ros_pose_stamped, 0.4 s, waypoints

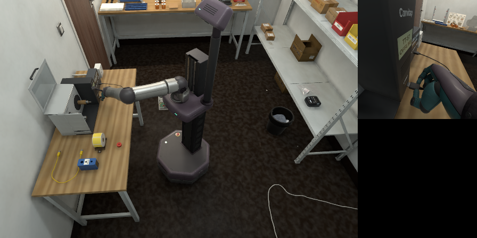R 433 -517 867, 35 -30 -88, -61 -79 3, 6, tips 17 29 106, 18 58 108, 7 44 67, -10 42 60, -22 40 54. Base. Camera 745 831 2115, -40 -49 -77, -77 63 0
pose: {position: {x: 0.4332, y: -0.5171, z: 0.8665}, orientation: {x: 0.920, y: -0.311, z: 0.223, w: 0.090}}
gripper: {position: 0.0065}
thumb: {thumb_x: 0.0174, thumb_y: 0.0292, thumb_z: 0.1056}
index: {index_x: 0.0184, index_y: 0.0577, index_z: 0.1081}
middle: {middle_x: 0.0066, middle_y: 0.0435, middle_z: 0.0670}
ring: {ring_x: -0.0099, ring_y: 0.0419, ring_z: 0.0596}
little: {little_x: -0.0218, little_y: 0.0402, little_z: 0.0539}
base: {forward: 0.0000, left: 0.0000, turn_left: 0.000}

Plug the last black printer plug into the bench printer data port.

pose: {position: {x: 0.4406, y: -0.5226, z: 0.8668}, orientation: {x: 0.920, y: -0.311, z: 0.223, w: 0.090}}
gripper: {position: 0.0047}
thumb: {thumb_x: 0.0175, thumb_y: 0.0299, thumb_z: 0.1050}
index: {index_x: 0.0189, index_y: 0.0550, index_z: 0.1070}
middle: {middle_x: 0.0066, middle_y: 0.0436, middle_z: 0.0668}
ring: {ring_x: -0.0099, ring_y: 0.0420, ring_z: 0.0591}
little: {little_x: -0.0207, little_y: 0.0405, little_z: 0.0534}
base: {forward: 0.0003, left: -0.0001, turn_left: 0.001}
